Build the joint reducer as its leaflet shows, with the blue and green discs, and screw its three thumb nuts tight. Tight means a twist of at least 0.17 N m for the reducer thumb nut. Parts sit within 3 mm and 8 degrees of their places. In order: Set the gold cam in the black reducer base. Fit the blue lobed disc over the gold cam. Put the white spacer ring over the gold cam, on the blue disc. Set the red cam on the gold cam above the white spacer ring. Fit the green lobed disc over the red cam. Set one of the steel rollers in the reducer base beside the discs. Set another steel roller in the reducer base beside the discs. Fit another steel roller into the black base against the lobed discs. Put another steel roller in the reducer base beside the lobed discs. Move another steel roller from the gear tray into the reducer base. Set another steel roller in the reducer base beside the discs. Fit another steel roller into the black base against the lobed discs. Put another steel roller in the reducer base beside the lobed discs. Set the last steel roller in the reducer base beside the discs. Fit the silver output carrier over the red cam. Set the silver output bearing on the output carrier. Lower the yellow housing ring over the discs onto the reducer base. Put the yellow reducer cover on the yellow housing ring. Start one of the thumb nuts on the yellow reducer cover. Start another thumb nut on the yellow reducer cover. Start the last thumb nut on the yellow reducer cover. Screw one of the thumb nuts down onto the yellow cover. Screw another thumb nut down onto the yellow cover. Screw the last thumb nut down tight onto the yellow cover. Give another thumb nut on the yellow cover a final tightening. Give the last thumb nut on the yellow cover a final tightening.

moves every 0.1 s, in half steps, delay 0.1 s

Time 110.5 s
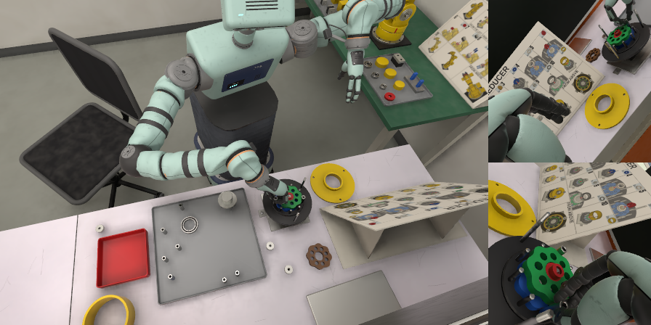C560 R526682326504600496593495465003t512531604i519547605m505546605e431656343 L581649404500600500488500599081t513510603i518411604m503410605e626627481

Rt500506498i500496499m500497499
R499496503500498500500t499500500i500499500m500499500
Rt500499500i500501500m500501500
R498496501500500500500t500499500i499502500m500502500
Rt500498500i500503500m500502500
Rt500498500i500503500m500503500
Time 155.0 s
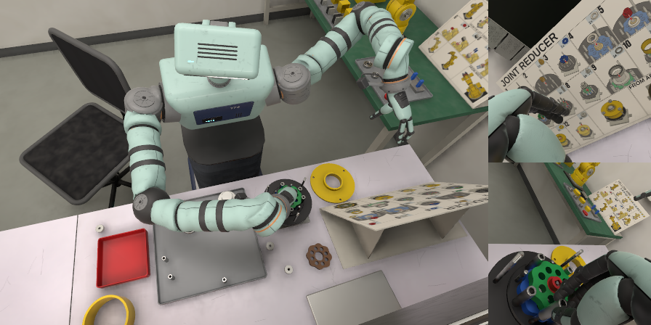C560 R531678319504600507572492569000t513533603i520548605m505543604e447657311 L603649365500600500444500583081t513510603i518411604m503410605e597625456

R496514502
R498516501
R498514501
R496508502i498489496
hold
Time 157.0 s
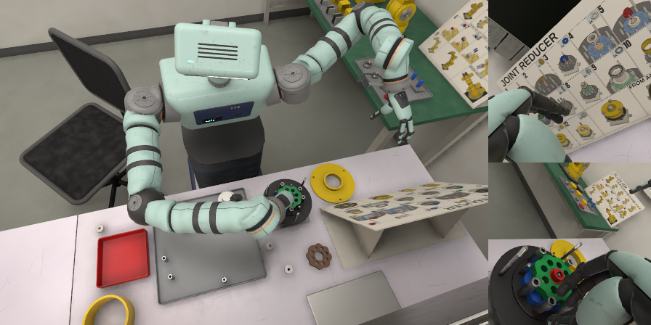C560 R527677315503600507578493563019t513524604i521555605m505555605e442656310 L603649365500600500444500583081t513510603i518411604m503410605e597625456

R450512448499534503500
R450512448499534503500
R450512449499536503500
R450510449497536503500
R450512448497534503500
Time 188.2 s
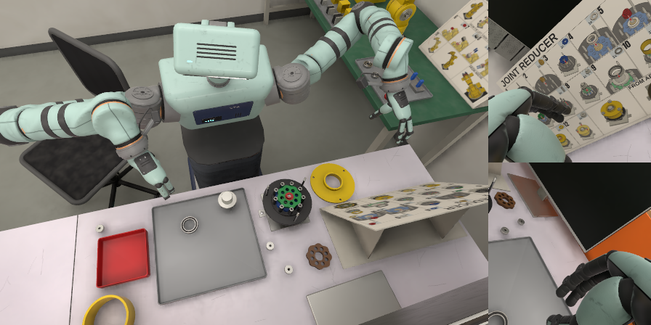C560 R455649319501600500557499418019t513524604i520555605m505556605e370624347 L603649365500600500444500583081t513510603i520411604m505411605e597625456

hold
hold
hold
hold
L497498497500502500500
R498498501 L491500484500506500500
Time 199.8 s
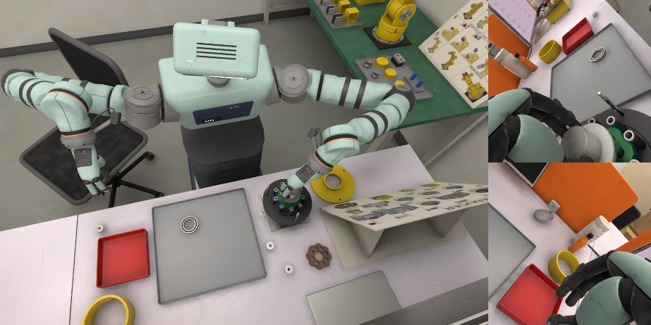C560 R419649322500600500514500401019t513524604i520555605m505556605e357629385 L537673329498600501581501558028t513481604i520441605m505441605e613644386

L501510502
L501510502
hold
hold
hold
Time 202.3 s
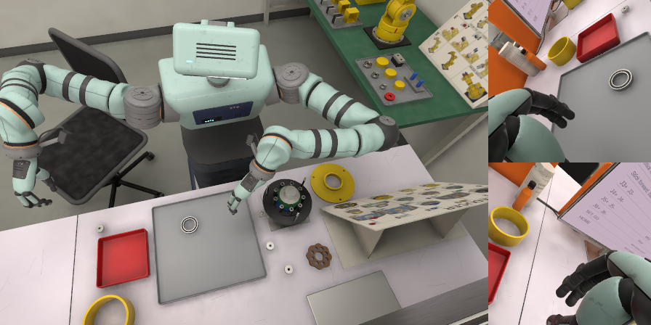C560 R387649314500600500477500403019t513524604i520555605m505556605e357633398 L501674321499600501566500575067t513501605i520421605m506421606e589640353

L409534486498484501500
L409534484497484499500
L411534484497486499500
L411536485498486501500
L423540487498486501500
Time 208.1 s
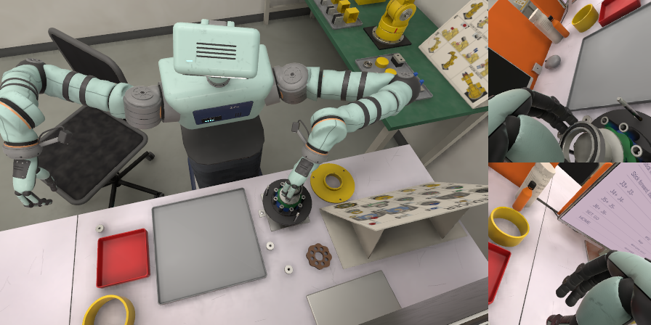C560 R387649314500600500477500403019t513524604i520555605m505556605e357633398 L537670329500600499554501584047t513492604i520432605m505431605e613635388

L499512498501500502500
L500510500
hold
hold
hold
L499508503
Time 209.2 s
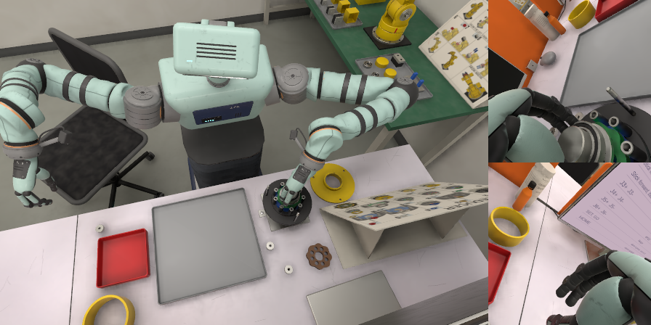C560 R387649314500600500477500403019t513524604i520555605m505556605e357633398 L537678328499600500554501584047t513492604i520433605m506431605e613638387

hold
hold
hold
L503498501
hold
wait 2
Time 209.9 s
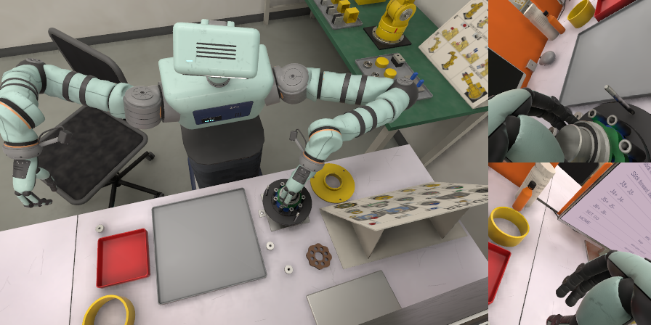C560 R387649314500600500477500403019t513524604i520555605m505556605e357633398 L537679328499600500554501584047t513492604i520433605m506431605e613638387

R501498502500498500500
R500500504504490498500e504490505
R501502506504478498500e510476519
R500500504502470499500e516466528
R498494501498468501500e521460528
R499492498496476502500e519468518
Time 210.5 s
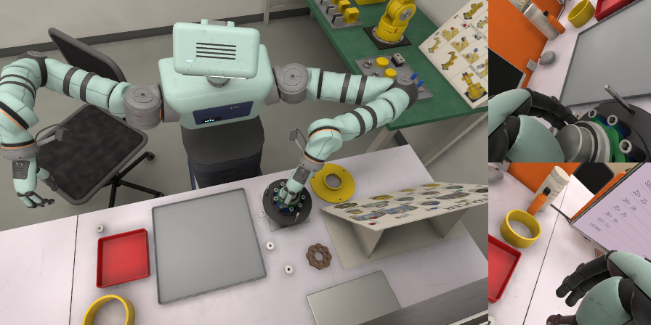C560 R387650315501600502492502400019t513524604i520555605m505556605e359628402 L537679328499600500554501584047t513492604i520433605m506431605e613638387

R499492498496488500500e510482509
hold
hold
hold
R504490490500504500500t500499500i500501500e492502475 Lt501491500i499505500m500504500
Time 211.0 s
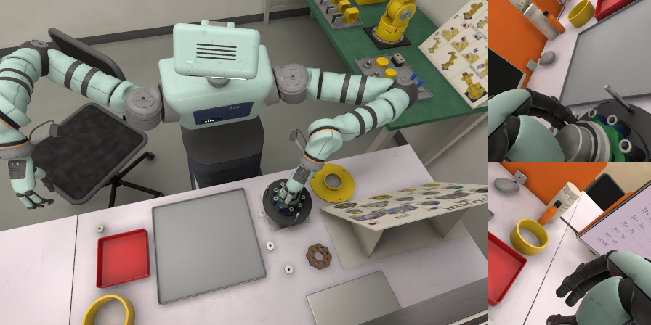C560 R387649314500600500504500400019t513524604i520555605m505556605e362624405 L537679328499600500554501584047t513492604i520433605m506431605e613639387

R510486472500508500500e486502452 Lt501500500i500501500m500501500
R517508447502514499500e487492429 Lt500501500i500499500m500499500
R522532423502520499500e492486410 Lt500501500i500498500m500498500
R526542413500524500500 Lt500501500i500497500m500498500
R528546412500526500500 Lt500502500i500497500m500497500
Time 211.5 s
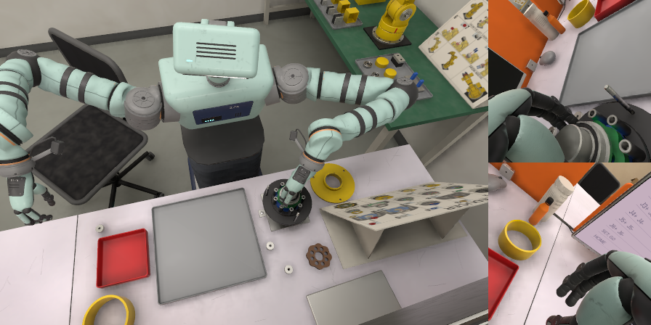C560 R390652303501600502493502400020t513523604i520556605m505556605e359623391 L537679328499600500554501584051t513494605i520431605m506430605e613639387

R527546415500526500500 L501494502t500505500i500493500m500494500
R526544413500524500500 L501490502t500504500
R526544413500524500500 L506472504498498501500
R528546412500524500500 L518454506500492500500
R528546412500524500500 L545452509500480500500
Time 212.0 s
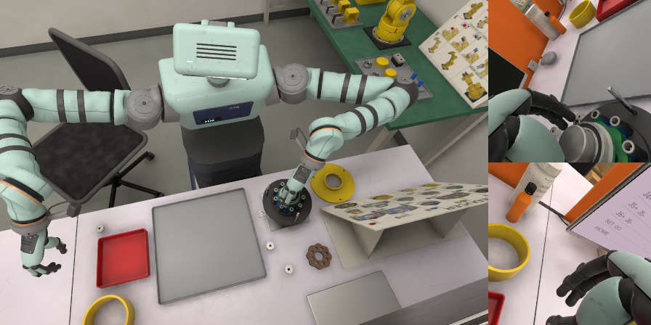C560 R397665278502600504470504405020t513523604i520556605m505556605e361627362 L538676328499600499553501585062t513498605i520424605m506424605e613637388

R526546413500526500500 L573462513500470500500
R527544415501526502500 L585468516500466500500
R527544415499524503500 L586470518500464500500
R527544415498524501500 L583470521502464499500t500499500
R525542420500522500500 L580470525502464499500
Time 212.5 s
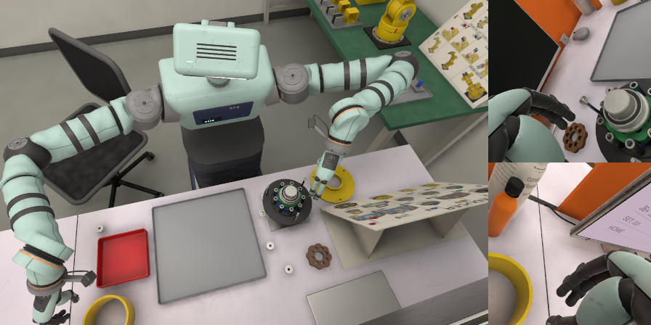C560 R404678253504600506449507414020t513523604i520556605m505556605e373641334 L556666331498600499529501596062t513499605i520423605m506424605e615630407

R517538443499516503500 L576470531502464499500
R511532469497510503500 L572470537501466497500
R504516490 L568468543499466498500
L565470546500464500500e479490563
L561470552502464499500e477494560
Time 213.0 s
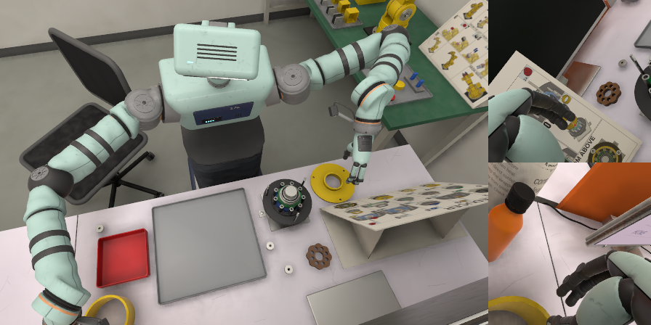C560 R408688240504600506438507422020t513523604i520556605m505556605e386648323 L577659340499600499495501600062t513498605i520423605m506424605e611624429

L560470555501464497500e473494559
L559470557501464497500e469492559
L556470561502464499500e465492556
Re506496498 L556470561502464499500e465492550
L555474557501466497500e473500540
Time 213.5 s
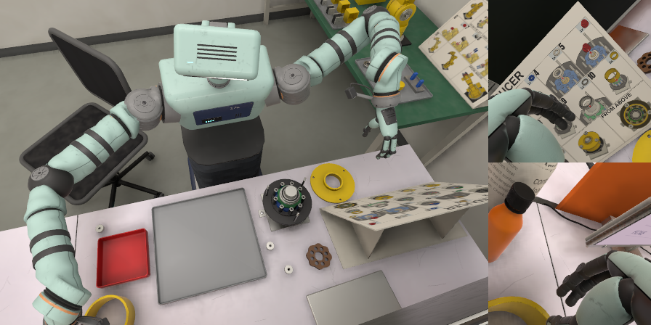C560 R408688240504600505438507422020t513523604i520556605m505556605e386648323 L594651355499600499462501592062t513498605i520423605m506424605e602622449

L543488545501476497500e489512524
L527502528502484499500e502518510
L512504512e506510499
R500498500
L499498503
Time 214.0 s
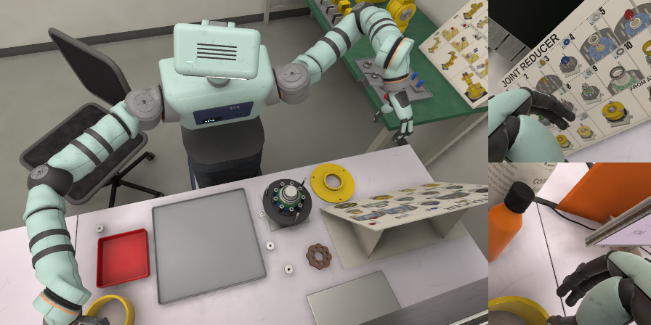C560 R408688240503600505438506422020t513523604i520556605m505556605e386648323 L603649365500600499444500583062t513498605i520423605m506424605e597625456

hold
hold
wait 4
R499516503
R501536502499500498500
R503538501 L498498501
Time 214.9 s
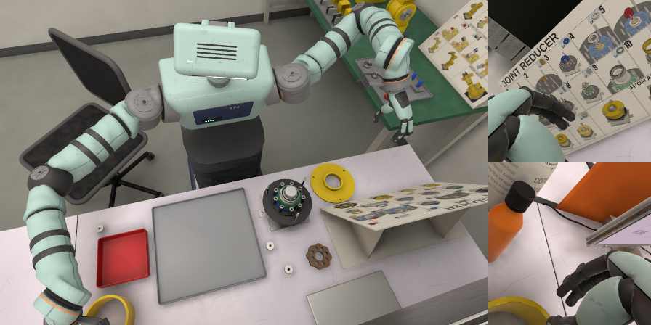C560 R408690240504600505438506422020t513523604i520556605m505556605e386648323 L603649365500600500444500583062t513498605i520423605m506424605e597625456

R501530502
R501516502
hold
hold
L499496503
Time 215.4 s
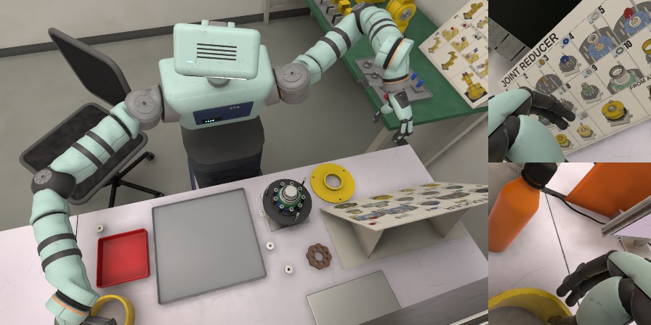C560 R408697240504600505438507422020t513523604i520556605m505556605e385651323 L603649365500600500444500583062t513498605i520423605m506424605e597625456

Rt500503500i500497500m500497500
Rt500505500i500494500m500495500
hold
Rt500504500i500494500m500495500
Rt500504500i500494500m500495500
Rt500504500i500494500m500495500
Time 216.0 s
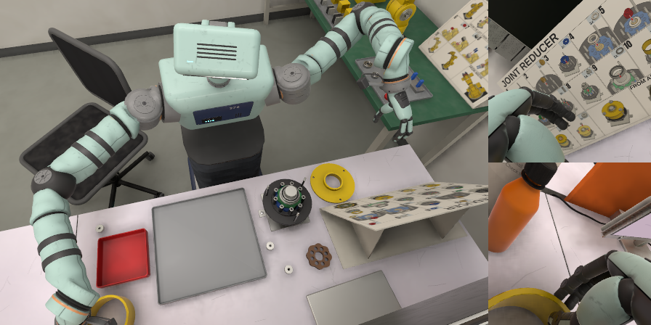C560 R408697239504600505438507422009t513528604i520549606m505550605e386651323 L603649365500600500444500583062t513498605i520423605m506424605e597625456

Rt500504500i500493500m500495500
Rt500504500m500495500
Rt500506498i498495498m500497498
Rt502521491i496489495m499492495
Rt505533481i495484491m499486490
R499494503t506536478i495481490m499484490
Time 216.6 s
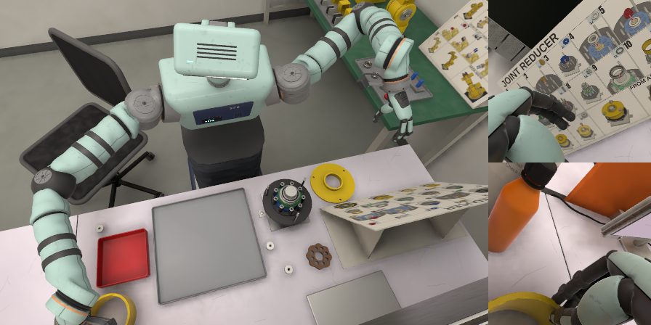C560 R408697239504600505438507422000t513531604i520544606m505544605e386651323 L603649365500600500444500583062t513498605i520423605m506424605e597625456

R499490503t506535478i495480490
R502470504
R510452509500498500500m499484490
R534446523500488500500i494480489
R559450538500478500500
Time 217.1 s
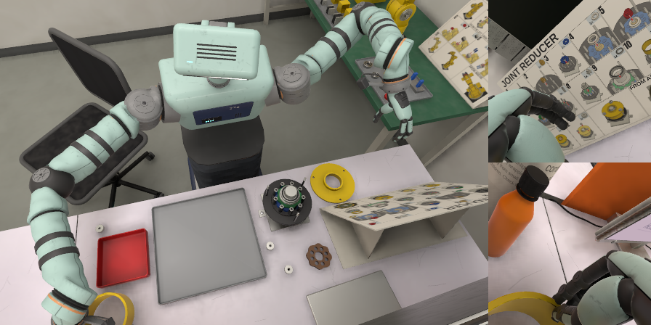C560 R409692240504600505439506421000t513533604i520544606m505544604e385649323 L603649364500600500444500583062t513498605i520423605m506424605e597625456

R575460549500472500500
R584466554500470500500
R588470554500468500500
R590472553500468500500
R588472554501468497500
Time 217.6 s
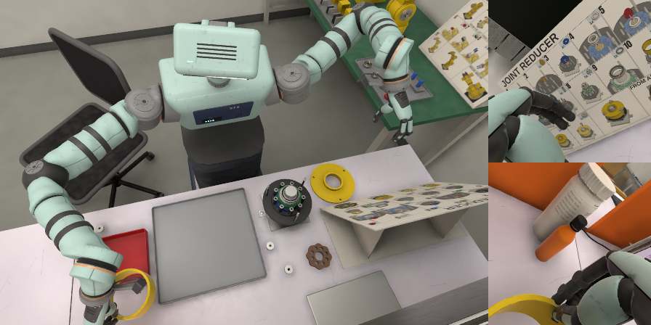C560 R429682252502600504461505408000t512533604i521543605m505544605e384645324 L603649365500600500444500583062t513498605i520423605m506424605e597625456

R589472556501468497500
R589470556500468500500
R589470556500468500500
R588472554502468499500
R588472554502468499500
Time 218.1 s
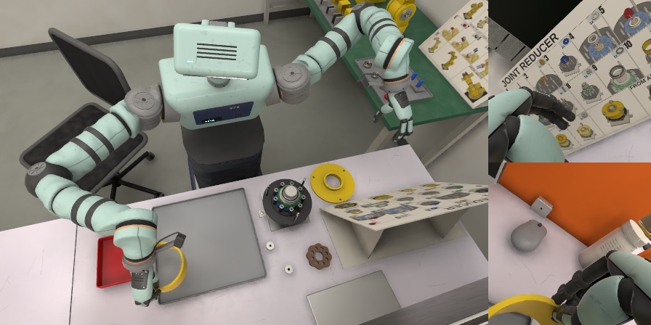C560 R454675267501600504490504401000t512533604i521543605m505544605e389643321 L603649365500600500444500583062t513498605i520423605m506424605e597625456

R588470554502468499500
R588470554500468500500
R586472555500468500500
R587472557502468499500
R586470555502468499500
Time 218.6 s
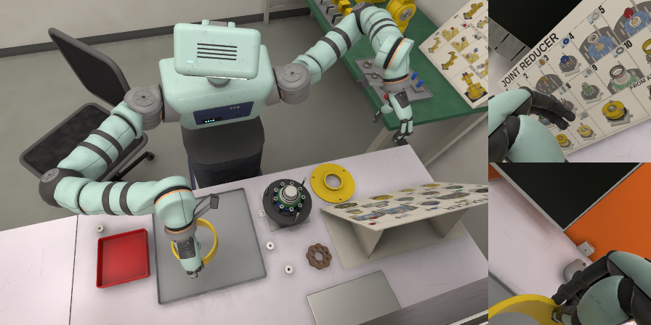C560 R478668281499600504520504402000t512533604i521543605m505544605e402639315 L603649365500600500444500583062t513498605i520423605m506424605e597625456

R585470553500468500500
R586472555500468500500
R586472555502468499500
R584472554502468499500
R584472554500468500500
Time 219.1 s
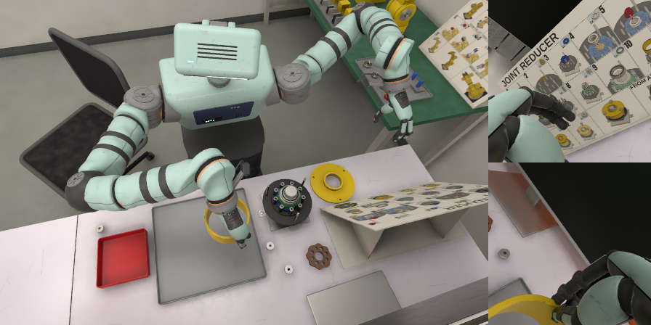C560 R503661295497600504549505413000t512533604i521543605m505544605e420635311 L603649365500600500444500583062t513498605i520423605m506424605e597625456

R584470554500468500500
R584470554501468497500
R585472553501468497500e585504510
R585472553500470500500e587506515
R584476554500470500500
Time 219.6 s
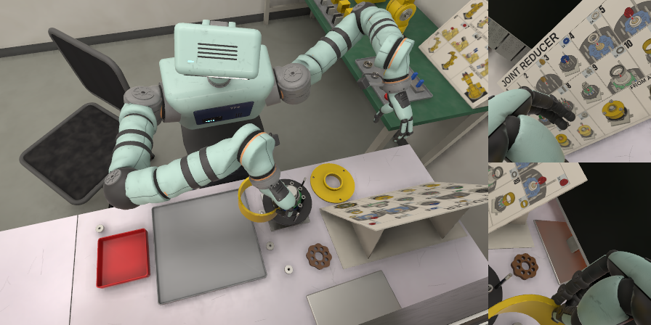C560 R527654310496600503573506432000t512533604i521543605m505544605e442632312 L603649365500600500444500583062t513498605i520423605m506424605e597625456

R581484553502468499500
R569514545501474497500t507535478
R553542534501480497500
R529550518499488498500
R507544506
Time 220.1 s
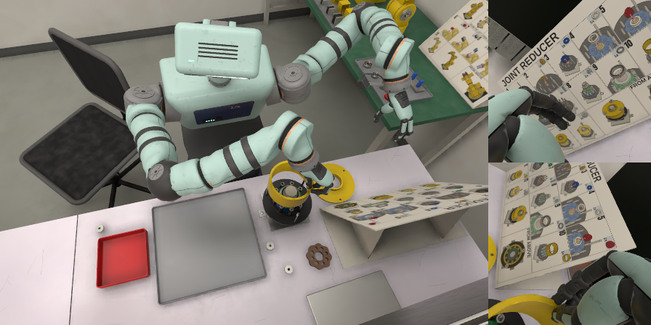C560 R548656322494600503588507453000t512533604i521543605m505544605e462636318 L603649365500600500444500583062t513498605i520423605m506424605e598625456

R498526501
hold
hold
hold
R496496502
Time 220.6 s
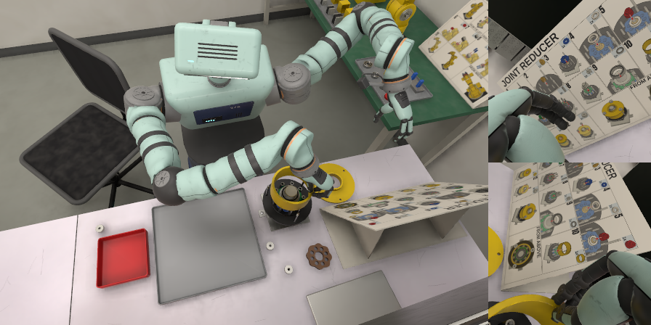C560 R549663323495600503589506454000t512533604i521543605m505544605e462641317 L603649365500600500444500583062t513498605i520423605m506424605e597625456

R496498502
R500506504
R502516506502500499500
R502524504
R499528503
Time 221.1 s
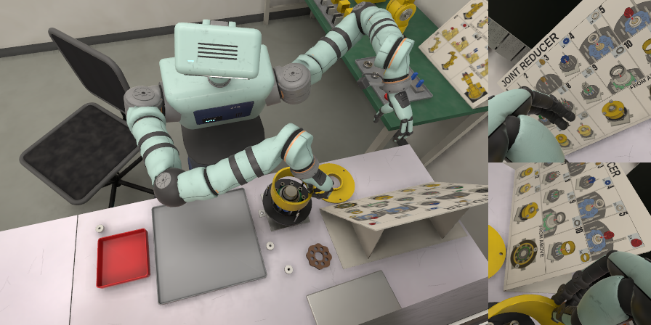C560 R550666323495600503589506454000t512533604i521543605m505544605e462642317 L603649365500600500444500583062t513498605i520423605m506424605e597625456

R496528502
R496526502
R498526501
R498528501
R496526502
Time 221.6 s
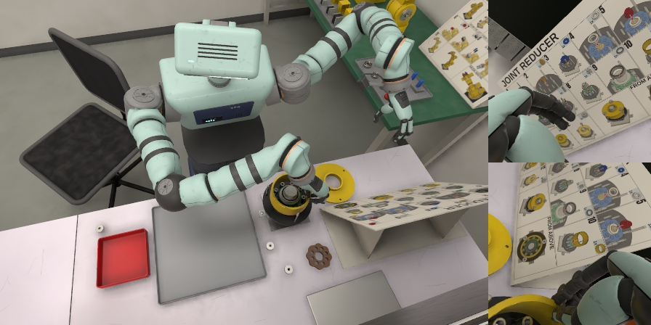C560 R550674323495600503589506454000t512533604i521543605m505544605e462648316 L603649365500600500444500583062t513498605i520423605m506424605e597625456

R496524502t508535477
R498518501
R499512503
hold
hold
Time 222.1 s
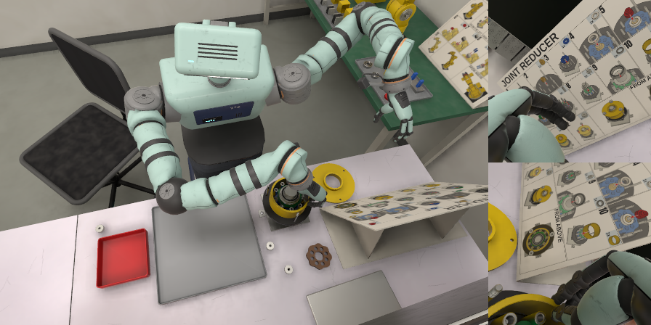C560 R550680323495600504589506454000t513533604i521543605m505544605e461652316 L603649365500600500444500583062t513498605i520423605m506424605e597625456

R496496502
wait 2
L496496502
L493496499503498497500
L489498494507494495500
L485500489508492492500e505470472
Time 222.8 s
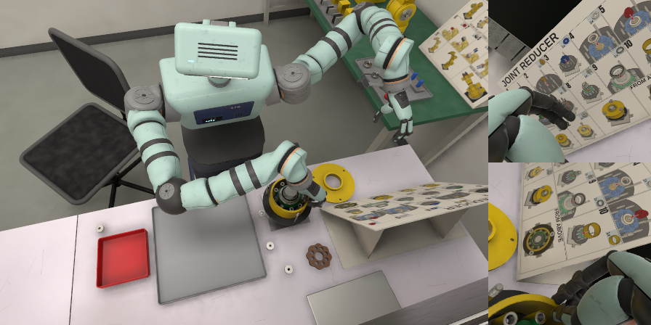C560 R550680323495600503589506454000t513533604i521543605m505544605e461652316 L603649364501600501443500582062t513498605i520423605m506424605e598624455

L479502485509492492500e505464465
L473506481511492489500e510464452
L469512478511492489500e513466444
L466518475511492489500e515470437
L461524475507490491500e519478431
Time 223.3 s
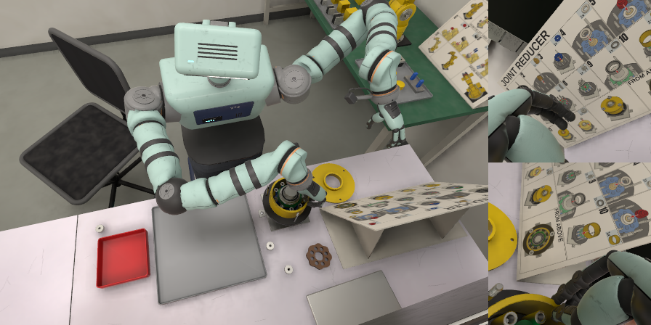C560 R550680323495600504589506454000t513533604i521543605m505544605e461652316 L598651360509599511437497577062t513498605i520423605m506424605e599615445

L459530476504490494500e522488428
L460532478501492497500e524500429
L460536482497490499500e526512433
L464536487494488502500e527522441
L468534492492488506500e529532451
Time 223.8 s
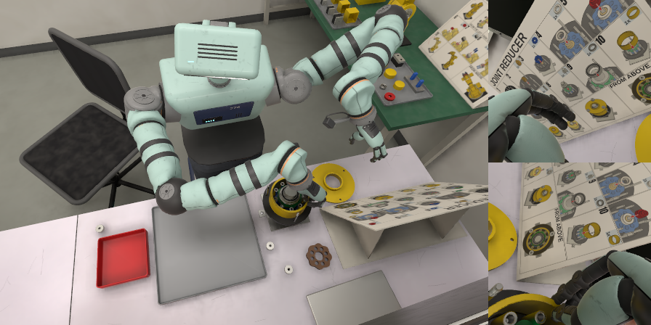C560 R550680323495600503589506454000t513533604i521543605m505544605e461652316 L587661353514598516430498571062t513498605i520423605m506424605e604612427

L475530498488486507500e529538460
L481524502489486509500e525540472
L486518504489484509500e521536482
L492514506489484509500e517534489
L496510506488486507500e514528496
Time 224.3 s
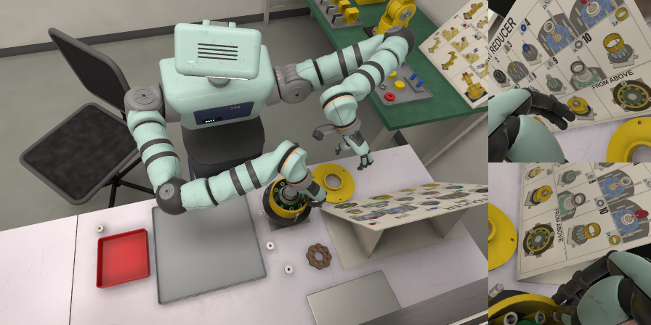C560 R550680323495600503589506454000t513533604i521543605m505544605e461653316 L581669351505600508420500561062t513498605i520423605m506424605e611621418

L499506507490488507500e507522501
L499502507493490505500
hold
hold
hold
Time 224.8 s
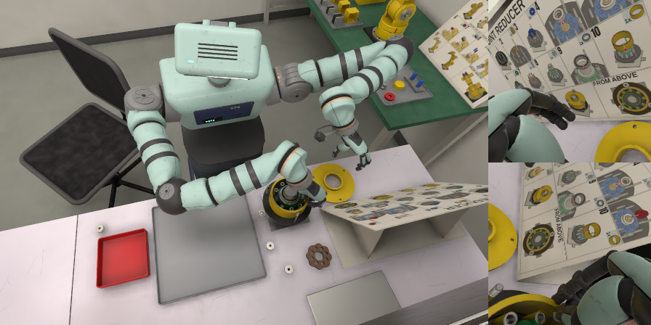C560 R550680323495600504589506454000t513533604i521543605m505544605e461652316 L581672352500600500415500552062t513498605i520423605m506424605e613626418

hold
hold
L498496505
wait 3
Rt505521490i496489495m499491495 Lt500505500i500495500m500495500
Rt500502500i500499500m500499500 Lt500506500i500494500m500494500
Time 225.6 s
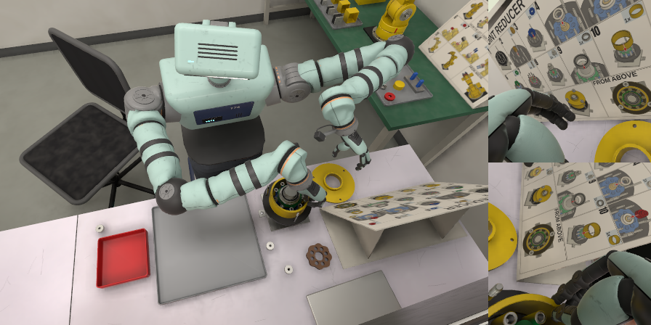C560 R550680323495600504589506454000t513533604i521543605m505544605e461652316 L581671352500600500415500552062t513498605i520423605m506424605e613627418

Rt500499500i500501500m500501500
Rt500499500i501501500m500502500 L497494503
Rt500499499i500502499m500502499 L497484503500506500500
R498498501500498500500t500498499i500503499m500503499 L499476503499514498500
Rt500495500i500509500m500505500 L499488503500522500500e513538510
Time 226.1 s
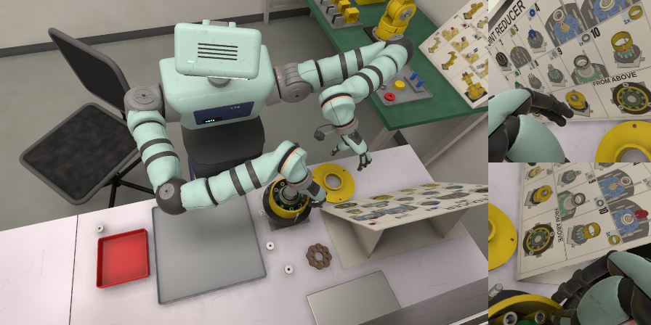C560 R550680323495600504589506454003t512530604i521545606m506547605e461652316 L580670352500600500416500554074t513504605i520418605m506418605e613627418

R499496503500502500500i500507500 L497504503500528500500e511534521
Rt500498501i499505500m500503501 L499510503500526500500e505520528
Ri499501500 L499506503500522500500e499502529
R496496502 L497504503500518500500e496494528
R496494502 L497504503498516501500e493486529
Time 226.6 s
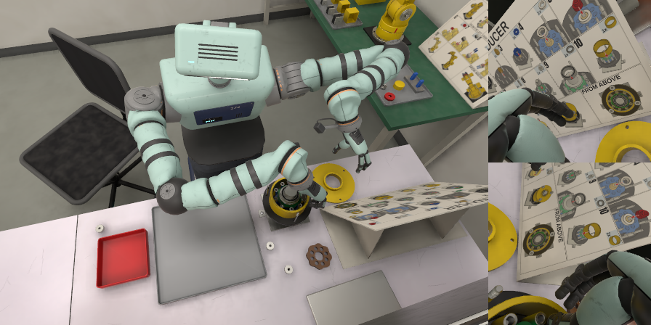C560 R550680323495600504589506454013t512526605i520552605m506552605e461652316 L581671352500600500430499572074t513504605i520418605m506418605e615634424

R496482502 L498506501500522500500e493484529
R494458501 L500508500500530500500
R478442500498502501500e491472495 L500510500500534500500e495500535
R454434500497506499500 L498512501500536500500e495500535
R428442500499510498500 L497514503500536500500e496508532
